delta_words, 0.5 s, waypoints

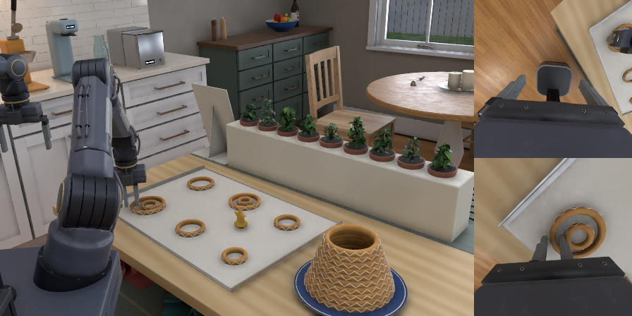R -370 701 1398, 0 100 0, 99 0 16, 22. L -611 453 1277, 0 100 0, 100 0 8, 110. Base. Camera 728, -2 37 93, 100 4 0

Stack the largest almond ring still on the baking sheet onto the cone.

R down 10 L right 1 up 1 near 1 tipaway 0 B500500500
